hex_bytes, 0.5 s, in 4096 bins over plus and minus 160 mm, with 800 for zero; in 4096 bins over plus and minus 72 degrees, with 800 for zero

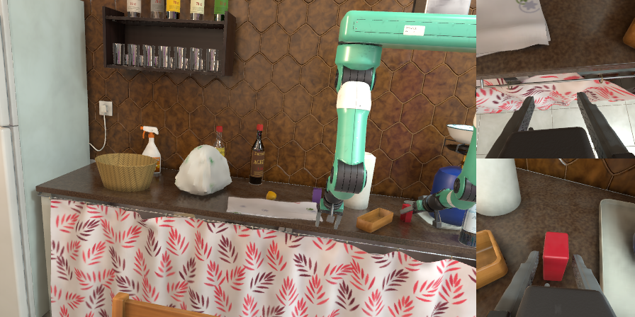R 793 553 1426, -10 57 82, 99 0 12, 47. L 385 562 1252, 9 85 52, 98 0 -18, 60. Base. Camera 602, 2 25 97, 100 -7 0

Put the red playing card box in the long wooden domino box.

8008008008008008009AE800800800800800800417800800800
